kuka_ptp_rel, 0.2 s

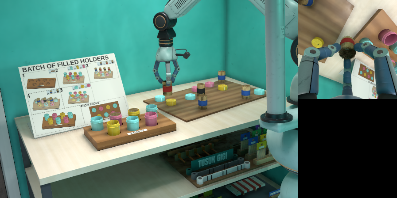R joints -28 36 88 -4 51 -68, 489 257 169, 1 0 -100, -13 99 0, 35, tips 0 -25 146, 22 12 146, -23 13 146. Torso joints 302. Base. Camera -816 958 602, 86 -40 -33, -44 -90 -5

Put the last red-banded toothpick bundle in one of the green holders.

PTP_REL {A1 -4.24, A2 2.47, A3 -4.15, A4 -0.41, A5 1.92, A6 4.37}
GRIP(20.2)
SET_middle({middle_x 0.8, middle_y 1.0, middle_z 0.3})
